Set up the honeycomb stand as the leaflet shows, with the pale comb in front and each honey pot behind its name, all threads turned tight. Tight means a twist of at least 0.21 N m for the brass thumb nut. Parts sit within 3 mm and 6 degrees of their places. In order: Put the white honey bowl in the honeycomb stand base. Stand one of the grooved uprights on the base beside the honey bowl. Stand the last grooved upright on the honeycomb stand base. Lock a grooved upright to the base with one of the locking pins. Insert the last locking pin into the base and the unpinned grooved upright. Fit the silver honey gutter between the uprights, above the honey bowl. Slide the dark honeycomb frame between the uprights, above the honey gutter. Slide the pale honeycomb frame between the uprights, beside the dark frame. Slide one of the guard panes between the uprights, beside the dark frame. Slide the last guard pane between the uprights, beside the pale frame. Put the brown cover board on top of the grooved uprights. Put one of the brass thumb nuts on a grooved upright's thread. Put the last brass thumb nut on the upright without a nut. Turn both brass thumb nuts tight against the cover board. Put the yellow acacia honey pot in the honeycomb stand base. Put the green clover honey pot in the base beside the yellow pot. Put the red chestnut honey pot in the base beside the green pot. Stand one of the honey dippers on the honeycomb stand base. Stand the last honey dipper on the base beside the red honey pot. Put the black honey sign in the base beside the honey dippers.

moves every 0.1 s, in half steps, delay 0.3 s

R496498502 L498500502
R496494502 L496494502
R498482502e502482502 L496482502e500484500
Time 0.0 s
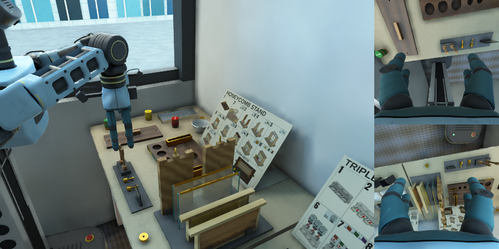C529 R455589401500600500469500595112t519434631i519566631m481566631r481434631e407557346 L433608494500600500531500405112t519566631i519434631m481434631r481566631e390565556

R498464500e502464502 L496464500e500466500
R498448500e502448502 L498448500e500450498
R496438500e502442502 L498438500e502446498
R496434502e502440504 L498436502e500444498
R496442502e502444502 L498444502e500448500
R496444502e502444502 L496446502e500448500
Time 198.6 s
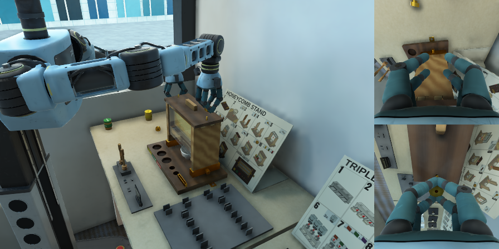C529 R519601464500600500584500554000t520498630i519505631m481503630r481496630e472546402 L485626544506598483594500535028t519522631i519478631m481478631r481522631e406584558

R498512496
R496508496
R496508498
R496508498
R498510496
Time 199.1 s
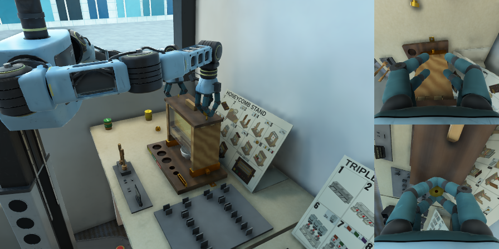C529 R518606466500600500572500569000t520498630i519505631m481503630r481496630e472549404 L485626544506598483594500535028t519522631i519478631m481478631r481522631e406584558

R498510496
R498510496
R496508496
R496506496
hold
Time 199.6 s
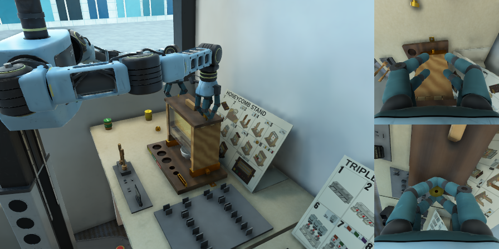C529 R518608466500600500572500569000t520498630i519505631m481503630r481496630e472550404 L485626544506598483594500535028t519522631i519478631m481478631r481522631e406584558

hold
L480504504502502500500t500494500i500504500m500505500r500495500
L462516510506504502500
L444544514508508502500t500494500i500504500m500505500r500495500
L434570514510512504500t500494500i500504500m500505500r500495500
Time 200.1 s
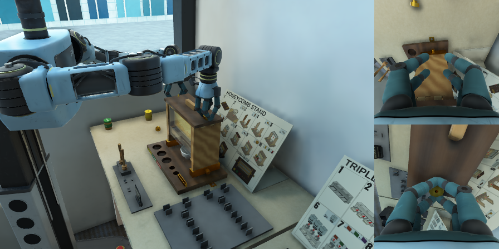C529 R518609466500600500572500569000t520499629i519505631m481503630r481496630e472550404 L485626544506598483594500535027t519522631i519479631m481479631r481522631e406584558

L430592514512514504500t500494500i500504500m500505500r500495500
L430602512514516504500i500504500m500505500r500495500
L432608512516516504500i500504500m500504500r500495500
L434610510516516504500t500499500i500504500m500503500r500497500
L444606508514514502500t500497499i500502499m500503499r500497499
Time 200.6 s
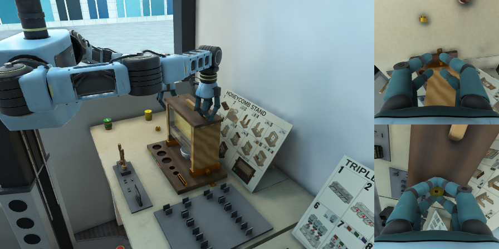C529 R518609466500600500572500569000t520499629i519505631m481503630r481496630e472551404 L472641548502600491596500527010t519511631i519485631m481487631r481513631e394582562

L458598504510512502500t500499500i500502500m500501500r500499500
L474586502
L488574500t500501500
L494560500
L496548502
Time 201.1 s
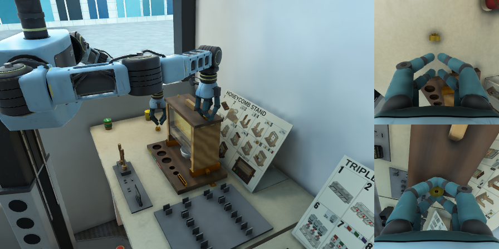C529 R518609466500600500572500569000t520499629i519505631m481503630r481496630e472551404 L461664551500600499599500517004t519509631i519489631m481490631r481510631e389584561

L496530510
L494514516
L494502520
L494496520
hold
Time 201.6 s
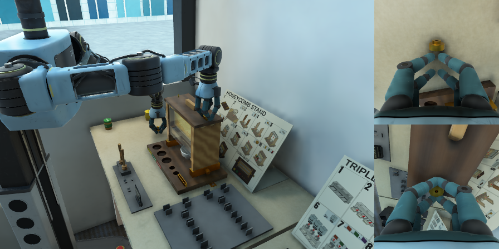C529 R518609466500600500572500569000t520499629i519505631m481503630r481496630e472551404 L460674552500600499599501517004t519510631i519489631m481490631r481510631e390589558

L498494506t500506500i500494500m500494500r500507500
L498482502t500512500i500489500m500488500r500512500
L496466506
L494464524i500493500
L490474542
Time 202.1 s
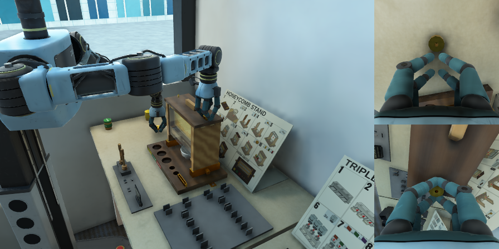C529 R518609466500600500572500569000t520499629i519505631m481503630r481496630e472551404 L460673555500600500599500517015t519516631i519485631m481485631r481515631e389588559

L490486552
L488492548
L492494532
hold
hold
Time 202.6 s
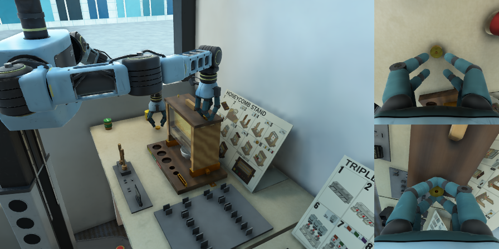C529 R518609466500600500572500569000t520499629i519505631m481503630r481496630e472551404 L458668564500600499599500517028t519522631i519478631m481478631r481522631e388583562

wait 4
L498498496
hold
hold
L498498496
hold
hold
L498514498
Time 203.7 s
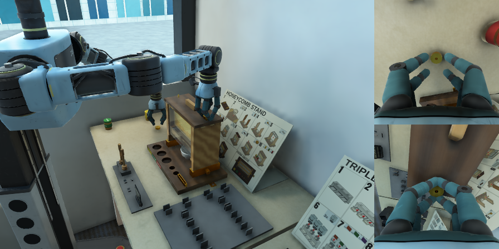C529 R518609466500600500572500569000t520499629i519505631m481503630r481496630e472551404 L458668565500600500599500517028t519522631i519478631m481478631r481522631e388582562

L498530498
L498542496
L498540496t500495500i500505500m500505500r500495500
L498530496
L498516498t500495500m500505500r500495500
Lt500495500i500504500m500505500r500495500
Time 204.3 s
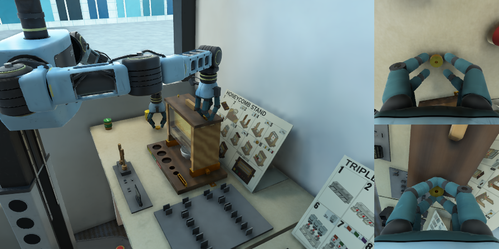C529 R518609466500600500572500569000t520499629i519505631m481503630r481496630e472551404 L458673565500600499599501517028t519522631i519478631m481478631r481522631e389585560

Lt500495500i500504500m500505500r500495500
L498500498t500495500i500504500m500505500r500495500
Lt500495500i500504500m500505500r500495500
Lt500495500i500504500m500505500r500495500
Lt500495500i500504500m500505500r500495500
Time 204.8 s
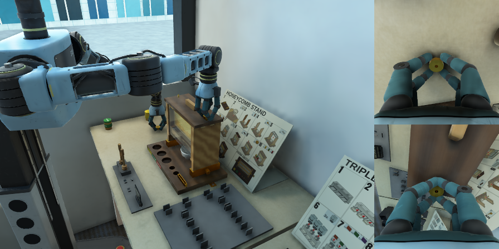C529 R518609466500600500572500569000t520499629i519505631m481503630r481496630e472551404 L458677565500600500599500517012t519513631i519485631m481486631r481514631e389587559

Lt499500500i500502500m500501500r500495500
Lt500498499i500503499m500503499r500498499
Lt500495498i500508497m500508497r500494497
Lt500492496i500512494m500512494r500489494
Lt500493497i500511495m500510495r500490495
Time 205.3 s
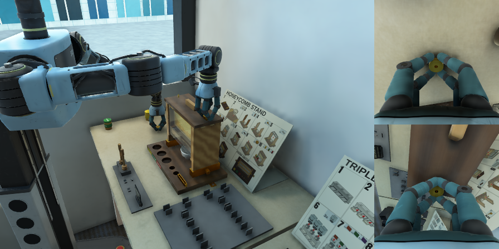C529 R518609466500600500572500569000t520499629i519505631m481503630r481496630e472551404 L458677565500600500599500517005t519509631i519488631m481490632r481508632e389587559

Lt500494498m500509496r500490496
Li500508497m500509496
L498492498t499494498m500510496r500490496
L500474494502494500500i500509496r500490495
L504446490502486500500t499494497i500510496m500511495e492482510
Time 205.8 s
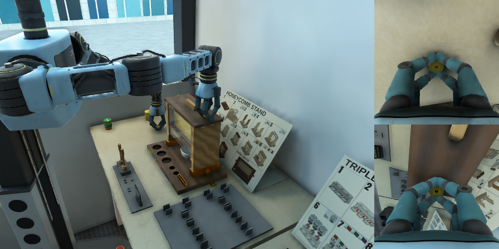C529 R518609466500600500572500569000t520499629i519505631m481503630r481496630e472551404 L458677565500600500599500517000t519505630i519492629m481494630r481506630e389588559

L512410482502470500500r500489495e492470516
L522382472500454500500m500512495e494464518
L530360462498434500500e502466516
L536350454498420500500
L540346448498408500500
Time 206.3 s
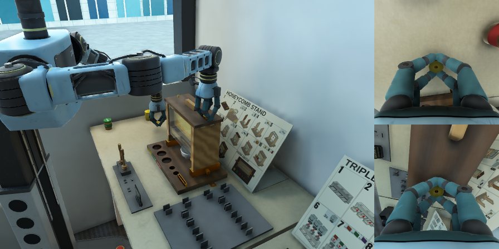C529 R518609466500600500572500569000t520499629i519505631m481503630r481496630e472551404 L460667564500600501596500527000t519505630i519492630m481494630r481506630e388584561

L544348444500402500500
L546352440498396500500
L550354436498394500500e578518484
L556356430498394502500e594498485
L560360426498398502500e606476485
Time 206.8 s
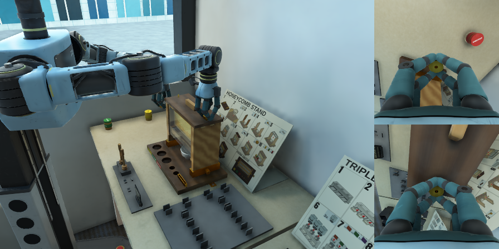C529 R518609466500600500572500569000t520499629i519505631m481503630r481496630e472551404 L469632552501600501555499583000t519505630i519492630m481494631r481506630e393579563

L565368420498404500500e614456481
L569380414500412500500e616448473
L567404414500428500500e608448467
L561432420500444500500e592452465
L550470436500460498500e564464472
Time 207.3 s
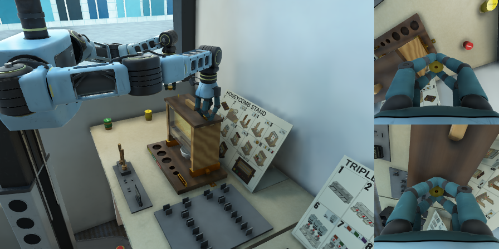C529 R518609466500600500572500569000t520499629i519505631m481503630r481496630e472551404 L481606539500600500491500600000t519505630i519492630m481494631r481506630e409577561

R496500498 L536500452500472498500e540478480
L520512472498484498500e518490490
hold
hold
hold
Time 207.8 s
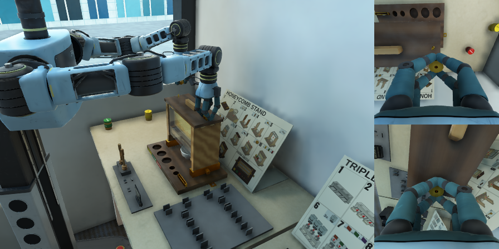C529 R518610466500600500572500569000t520499629i519505631m481503630r481496630e472550404 L493597524499600501455499589000t519505630i519492630m481494631r481506630e427567554

L490510490500490498500e492498506
L482522486500480500500e488494510
L476530484500472500500
L476530486500470500500
L482528490500470500500
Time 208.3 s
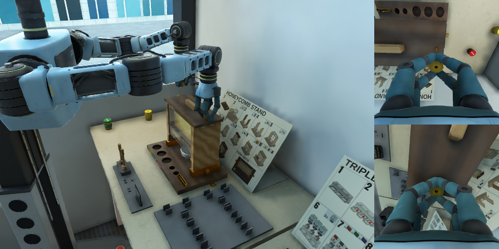C529 R518610466500600500572500569000t520499629i519505631m481503630r481496630e472550404 L492599523500600500450500587000t519505630i519492630m481494631r481506630e426567555

L490522494500472500500
L496518496500480500500
L498512498
L498508498
L498508498
